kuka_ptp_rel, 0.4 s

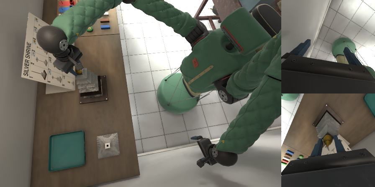R joints 118 27 -100 70 -67 101 -87, 900 -145 297, 0 0 -100, 76 65 0, 37. L joints 167 -11 140 137 26 43 123, 440 455 130, 0 0 -100, 0 -100 0, 110. Torso joints 380. Base. Camera 772 230 880, -19 -25 -95, -92 38 9

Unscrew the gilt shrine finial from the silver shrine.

R: PTP_REL {A1 3.30, A2 -0.91, A3 -6.04, A4 -0.30, A5 4.44, A6 -2.64, A7 46.49}
L: PTP_REL {A1 0.04, A2 -0.04, A3 -0.03, A4 -0.03, A5 -0.03, A6 0.09, A7 0.02}
